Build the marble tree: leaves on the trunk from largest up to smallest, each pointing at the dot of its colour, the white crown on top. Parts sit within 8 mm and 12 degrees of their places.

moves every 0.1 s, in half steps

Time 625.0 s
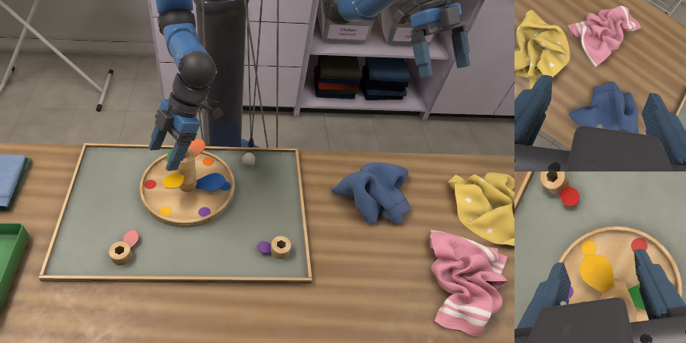C550 R453688414464589472438500579067e454655508 L609635439529573439410500457094e566647527

R452518421508504489500
R459528418
R465540417498502501500
R474552422495502504500
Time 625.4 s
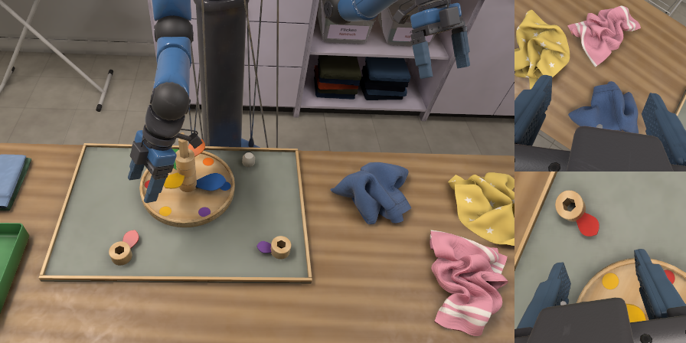C550 R444695396466591475440500580067e455652492 L609635439529574439410500457094e566647527

R482558424493504508500
R487564431492504511500
R491564443494502510500
R493550461494500507500
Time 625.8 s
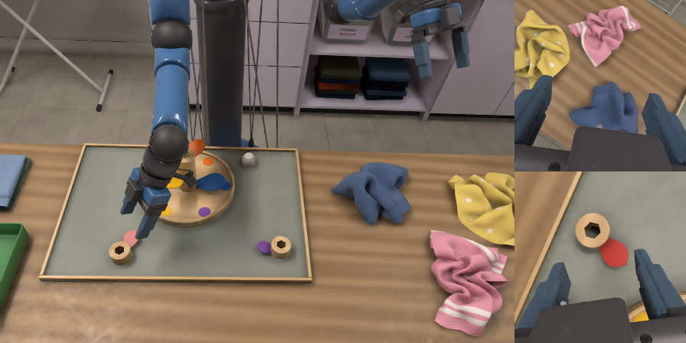C550 R440709382460587472442499582067e456648478 L609635439529574439410500457094e566647527

R495530480496500502500
R497514495
R500504500
hold
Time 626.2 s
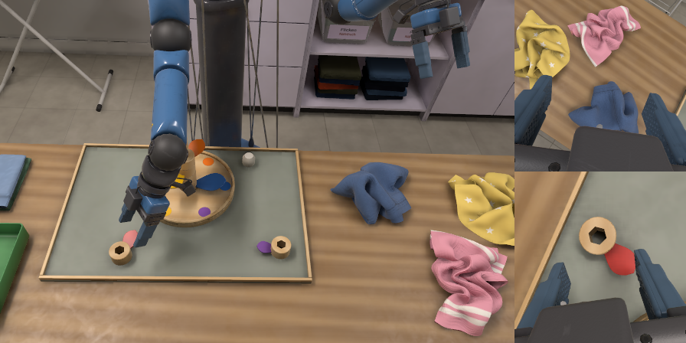C550 R439712380460587472442500582067e456646475 L609635439529573439410500457094e566647527

hold
hold
hold
R484524490
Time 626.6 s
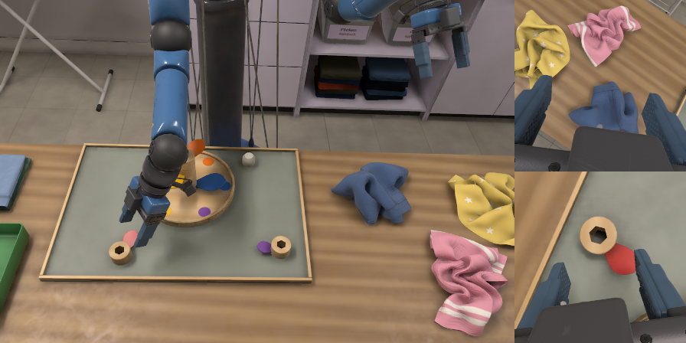C550 R439712380460587471442500582067e456646475 L609635439529574439410500457094e566647527

R467546478
R464548475
R469542477500500500485
R476532482
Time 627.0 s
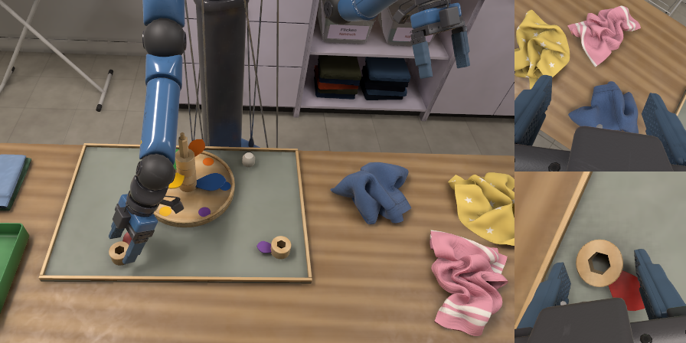C550 R432723375459587472442500582067e454641466 L608635439529574439410500457094e566647527

R485520487
R494510496
hold
hold
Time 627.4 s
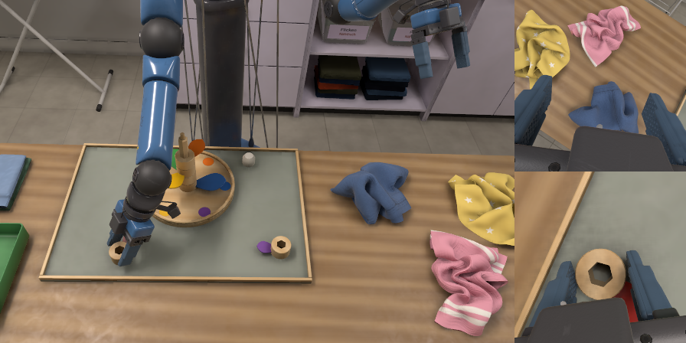C550 R430725374459587471442500582052e453639462 L609635439529574439410500457094e566647527

R500498500500500500460
R500498500500500500460
R499500498500500500490
R500500500500500500490
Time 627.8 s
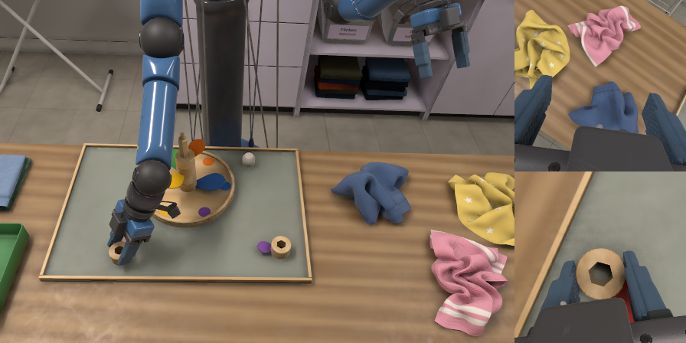C550 R430725374459587472442500582046e453639462 L609635439529574439410500457094e566647527

R500498500500500500490
hold
hold
R498500501
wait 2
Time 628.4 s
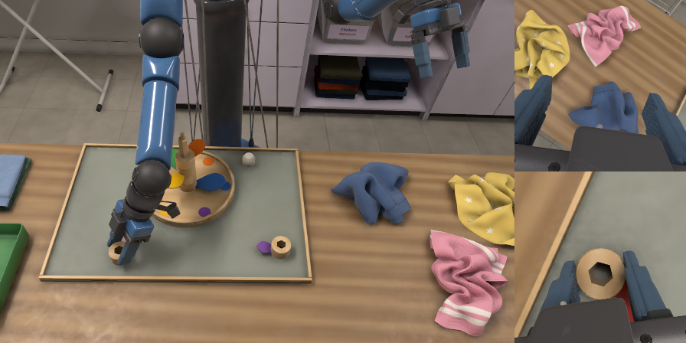C550 R430725374459587472442500582046e453638462 L609635439529574439410500457094e566647527

hold
R503478501500492500500
R504456500500482500500
R507446506500472500500
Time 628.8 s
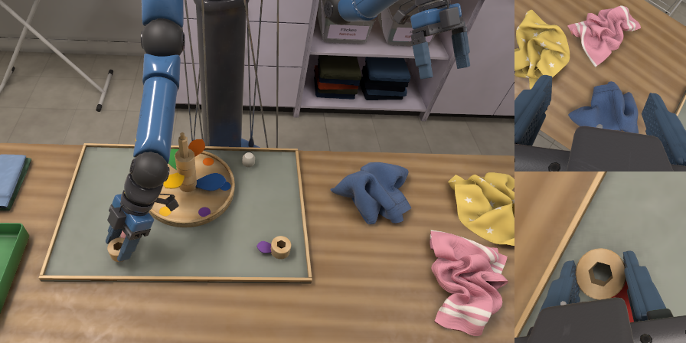C550 R431719374462587468435500576046e453642467 L609635439529574439410500457094e566647527

R511444508498466501500
R512446512498464501500
R514448511500462500500
R515450513500462500500
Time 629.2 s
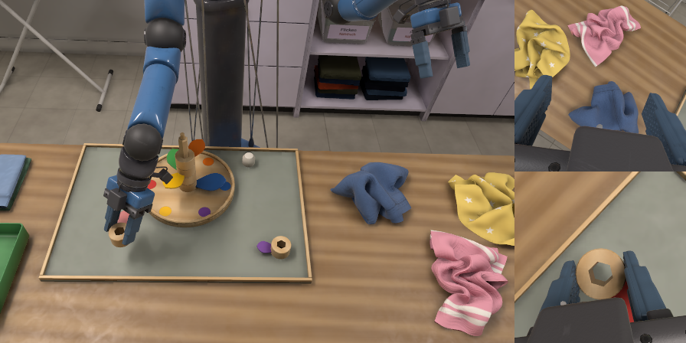C550 R433708376471587459418500557046e452648479 L609635439529573439410500457094e566647527

R517452516500462500500
R519452517500464500500
R520452519500464500500
R519452522500462500500
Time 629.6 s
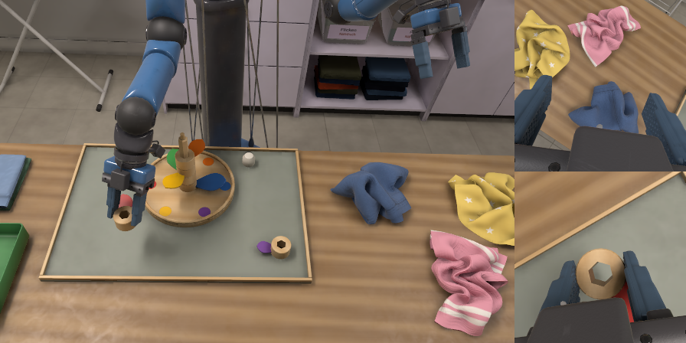C550 R438696380486587452404500529046e451651487 L609635439529574439410500457094e566647527

R521454526500462500500
R522454527500464500500
R523456529502464499500
R523458531502462499500
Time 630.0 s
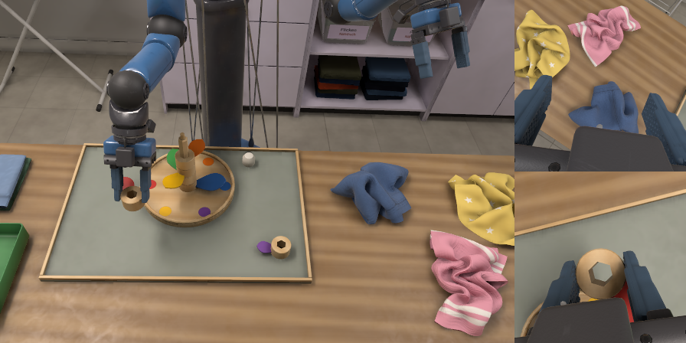C550 R443686387500587450400500501046e450653493 L609635439529574439410500457094e566647527

R523460531500462500500
R525462535500464500500
R525462539500464500500
R526464541500462500500
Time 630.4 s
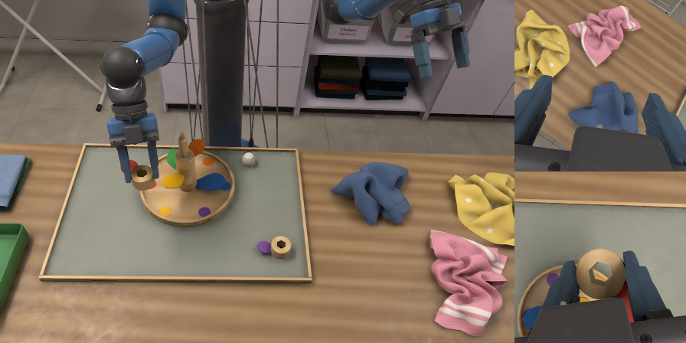C550 R448678393512587452403500476046e450653497 L609635439529574439410500457094e566647527

R527468543500462500500
R528472544502464499500
R529474548502464499500
R529478553500462500500
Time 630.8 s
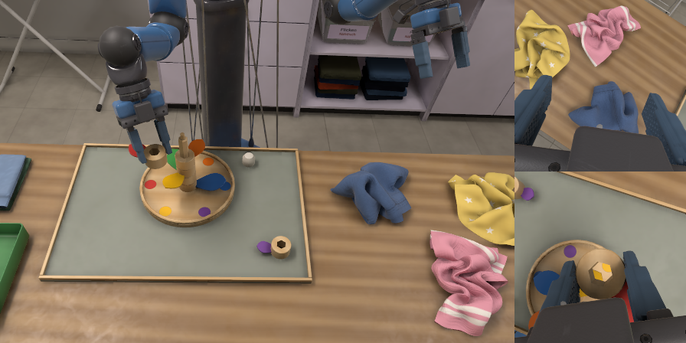C550 R455671405527587458416500446046e450654501 L609635439529574439410500457094e566647527

R528484555500462500500
R530488559500464500500
R533494560502466499500
R531498556502468499500
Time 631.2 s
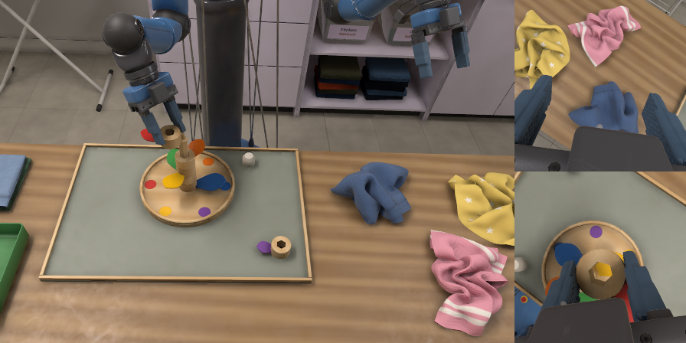C550 R462669418537587467433500426046e451655507 L609635439529574439410500457094e566647527

R527502552500474500500
R520504543500480500500
R515504533502486499500
R510502517502492499500
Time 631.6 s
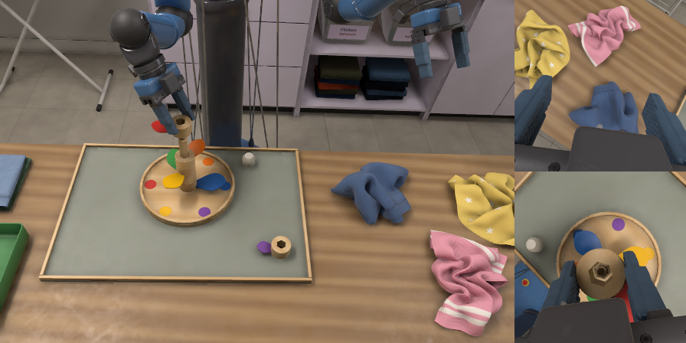C550 R467670426541587473444500417046e452655512 L609635439529574439410500457094e566647527

hold
hold
hold
R497508499
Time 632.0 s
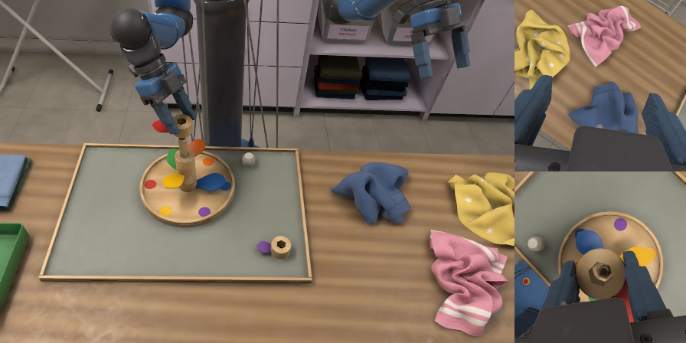C550 R467670426541587473445500417046e452655513 L609635439529574439410500457094e566647527

R496518502
R498526501
R498530501
R498530501
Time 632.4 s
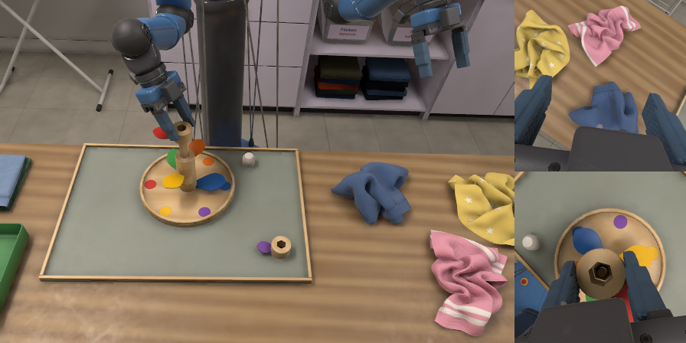C550 R466676426541587473445501417046e452655515 L609635439529574439410500457094e566647527

R500532500
R500544500
R500558500498500501500
R500556500
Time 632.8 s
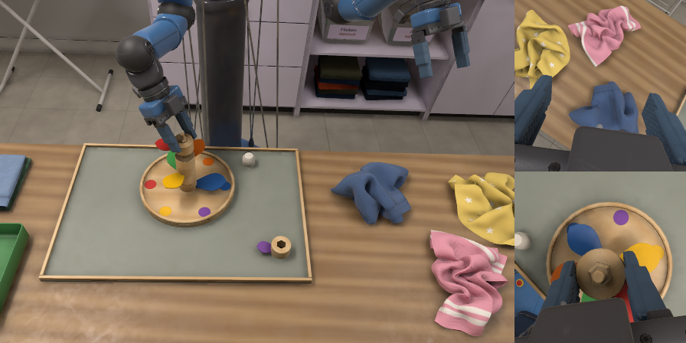C550 R466687426541587473445500417046e453655519 L609635439529574439410500457094e566647527

R500544500500500500521
R500524500
hold
hold
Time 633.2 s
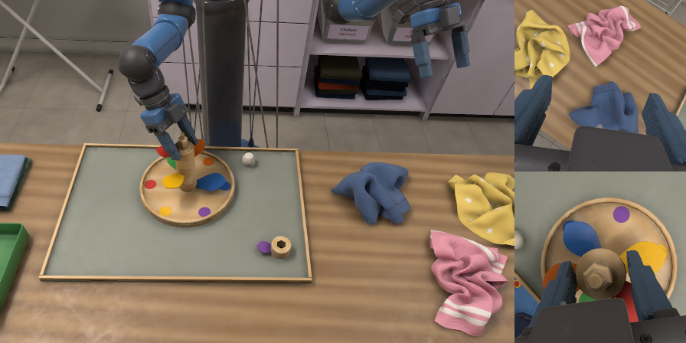C550 R466692426541587473445500417060e453655520 L609635439529573439410500457094e566647527

hold
hold
hold
hold
hold
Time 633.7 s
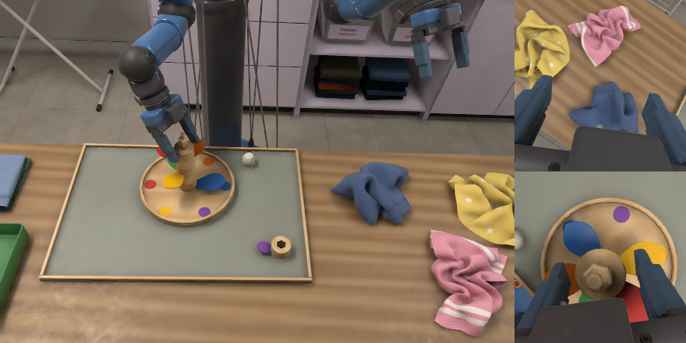C550 R466692426541587473445500417067e453655520 L609635439529574439410500457094e566647527

R489476505499508498500
R482452509499518498500
R487448506498526496500
R497454499496532497500
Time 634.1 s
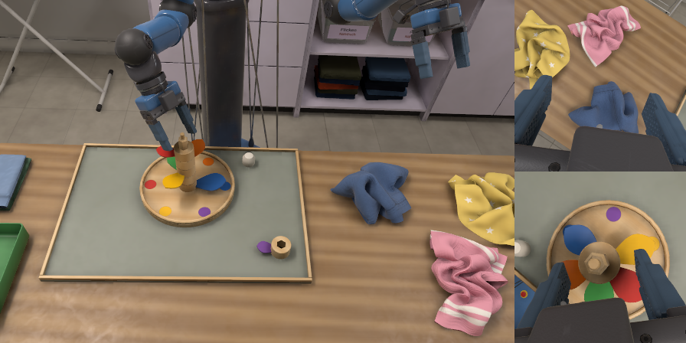C550 R464683427538586466432500426067e454655523 L609635439529574439410500457094e566647527

R507462492496536497500
R518466487496536495500
R525472484496536495500
R528476480496536497500
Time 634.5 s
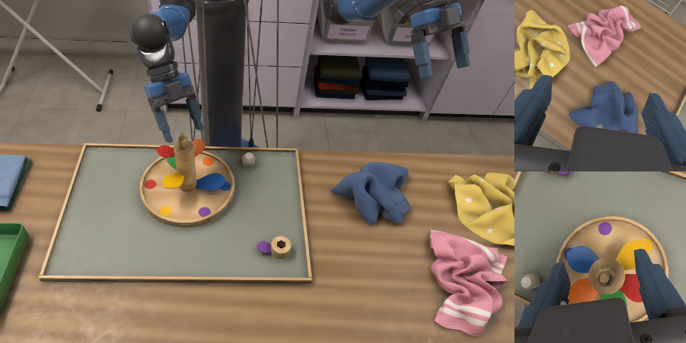C550 R468676424529584454415500448067e453655526 L609635439529574439410500457094e566647527

R534478478495536498500
R541478474494534496500
R546480472494534496500
R550482470495536498500
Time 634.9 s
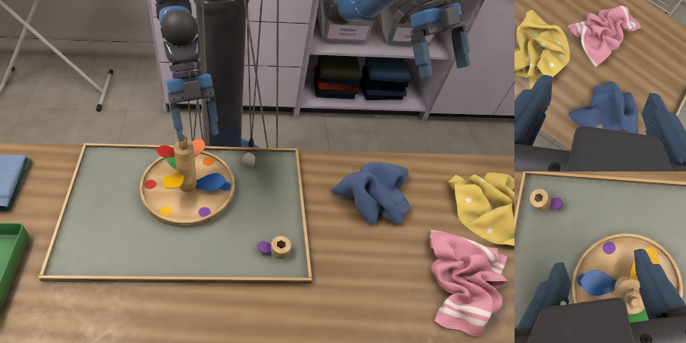C550 R477671418516581444404500473067e451655524 L609635439529573439410500457094e566647527

R554484468495536498500
R557486466495536498500
R561488465496536500500
R565488465496536500500
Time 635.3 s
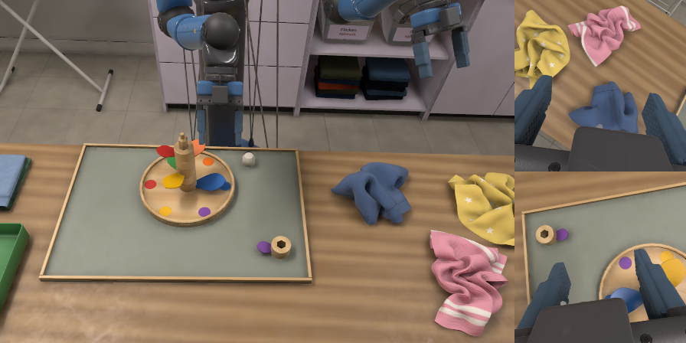C550 R490668410500579439400500500067e454655512 L609635439529574439410500457094e566647527

R570488465496536500500
R572490464496536500500
R571492462496536500500
R571492462497536499500
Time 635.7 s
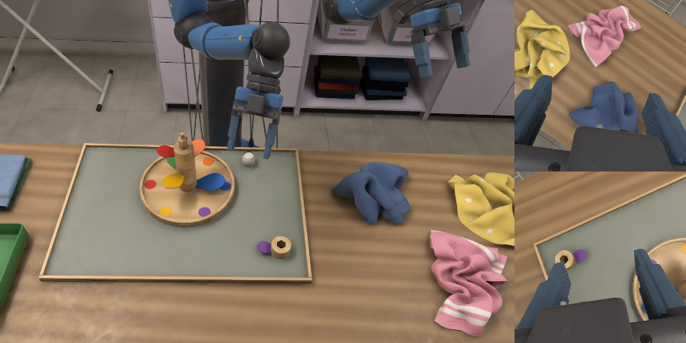C550 R506666402482577438404500528067e467652497 L609635439529574439410500457094e566647527

R572494464497534499500
R572496466498534501500
R569496468498536501500
R565496469498536501500
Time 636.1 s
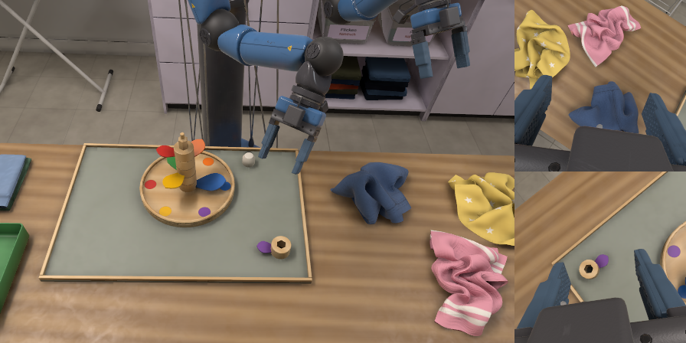C550 R521665394465575445415500553067e485643483 L609635439529574439410500457094e566647527

R561496474498536501500
R555496476498536501500
R548498480498534501500
R537498485498532501500
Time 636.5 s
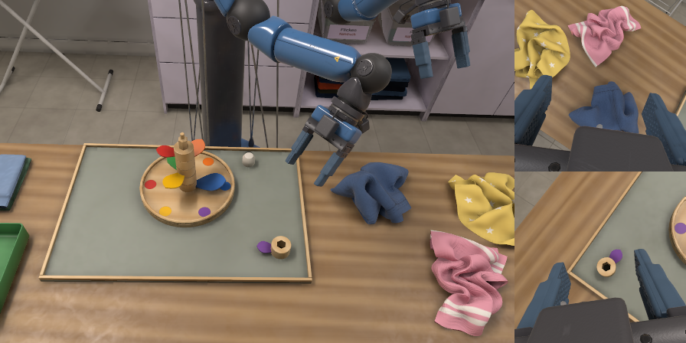C550 R533665389450574455433500574067e501627470 L609635439529574439410500457094e566647527

R524496491498526501500
R514496496498518501500
R504500500500510500500
R501500502
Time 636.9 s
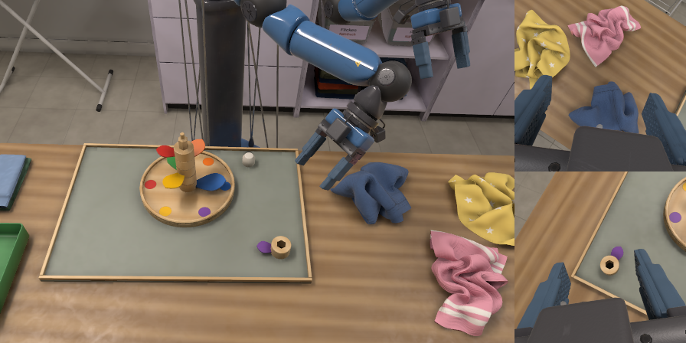C550 R536664388444573461442500582067e509614464 L609635439529574439410500457094e566647527

hold
hold
hold
R500506500 L500504500
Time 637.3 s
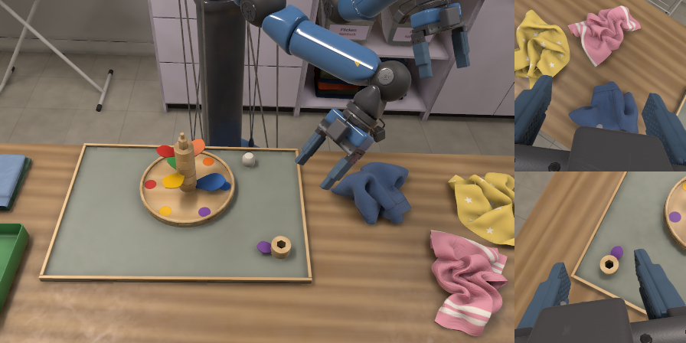C550 R536664388445573461442500582067e509614464 L609635439529573439410500457094e566647527

R500516500e500514500 L500514500e500516500
R500526500e500530500 L500526500e501530497
R500534500e500540500 L500536500e501540497
R500542500e500540500 L500544500e499542503
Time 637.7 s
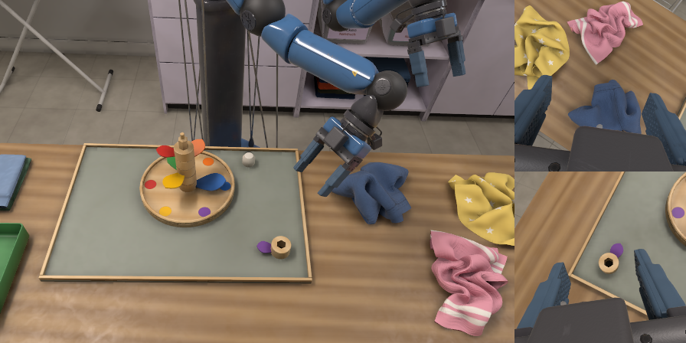C550 R536671388445573461442500582067e509620464 L609642439529573439410500457094e566653527

R500552500e502538499 L500552500e497544508
R500548500e502538499 L500546500e498542505
R500540500e500540500 L499540503e500540500
R498538501e500540500 L499538503e500540500
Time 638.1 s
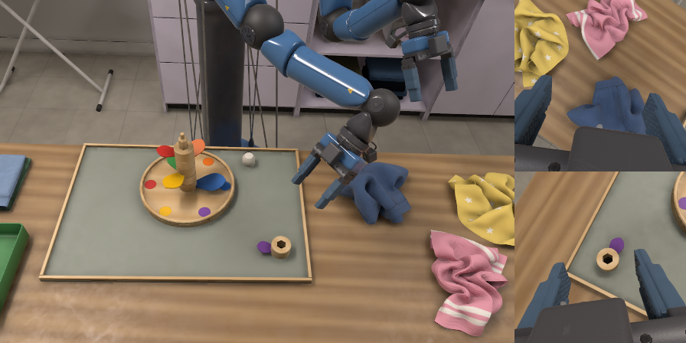C550 R536681388445573461442500582067e509628464 L609652439529574439410500457094e566662528

R498536501e500540500 L498536501e500538500
R500536500e500538500 L500538500e500538500
R500538500e500538500 L500538500e502538499
R500540500e500538500 L500540500e500540500
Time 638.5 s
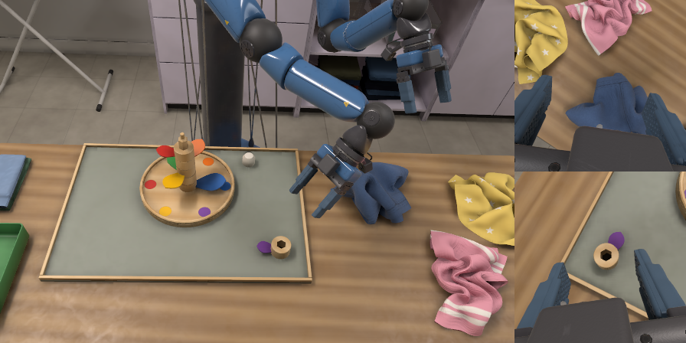C550 R536690388445573461442500582067e509637464 L609661439529574439410500457094e566671528

R500536500e500538500 L500536500e501538497
R500538500e500538500 L498538501e500540500
R500536500e500540500 L498536501e501540497
R498538501e500542500 L500538500e500542500
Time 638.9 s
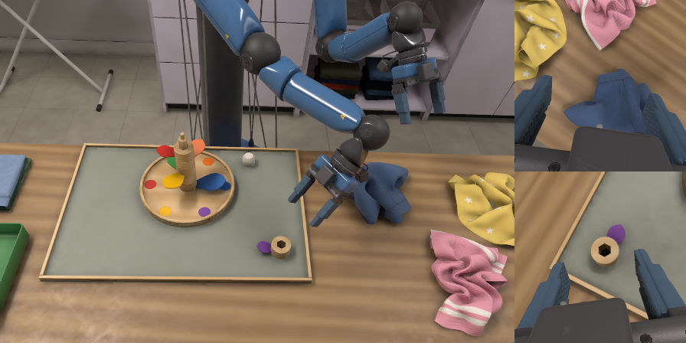C550 R536698388445573461442500582067e509646464 L609668439529574439410500457094e566679528

R498538501e500540500 L500538500e500540500
R500540500e500538500 L500540500e500540500
R500538500e500540500 L500538500e500540500
R501536502e500540500 L500536500e502540499
